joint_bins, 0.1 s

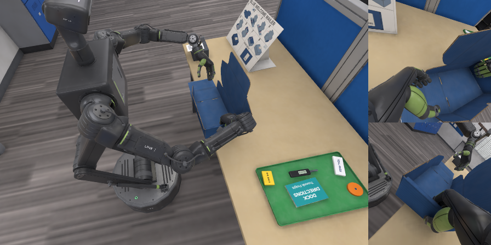R joints 50 21 -38 62 77 -90 -77, 530 -132 816, 0 -1 -100, -17 99 -1, 5, tips 15 38 123, 21 59 125, 4 58 124, -12 56 121, -28 56 109. L joints 51 54 -59 78 110 -57 27, 516 220 873, -35 -76 -55, -90 10 42, 60, tips 15 -9 124, 21 -84 125, 4 -84 125, -13 -84 122, -28 -86 109. Torso joints 413. Base. Camera 282 -646 1664, 5 58 -81, 98 -19 -7

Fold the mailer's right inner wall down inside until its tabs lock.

128 128 128 128 128 128 128 24 128 126 128 128 130 128 128 130 128 128 130 128 128 131 128 128 128 128 128 128 128 128 157 128 128 128 128 128 128 128 128 128 128 128 128 128 128 128 128 128 128 128
